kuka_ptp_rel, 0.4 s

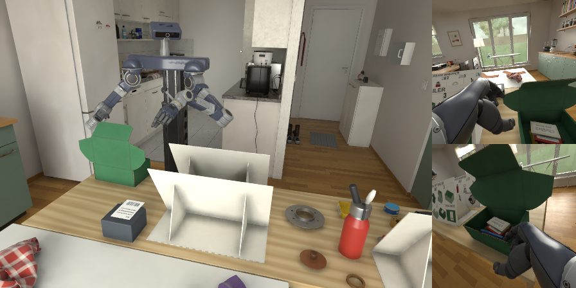R joints 64 44 -89 85 88 -42 9, 514 -98 86, -12 76 -64, 99 16 0, 32, tips 15 14 124, 15 79 125, 7 44 74, -10 40 66, -22 39 60. L joints 60 53 -71 114 35 -57 60, 560 158 278, 41 -49 -77, -91 -22 -34, 33, tips 15 -14 125, 15 -79 125, 6 -44 75, -10 -40 66, -22 -39 60. Torso joints 602. Base. Camera 1740 726 687, -91 -20 -36, -23 97 3

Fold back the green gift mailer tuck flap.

R: PTP_REL {A1 0.07, A2 -0.08, A3 -0.06, A4 -0.01, A5 -0.01, A6 0.03, A7 -0.11}
R: GRIP(31.8)
R: SET_middle({middle_x -1.0, middle_y 0.0, middle_z 0.0})
L: PTP_REL {A1 -8.00, A2 8.61, A3 5.33, A4 -27.09, A5 28.11, A6 5.04, A7 -14.63}
L: GRIP(32.4)
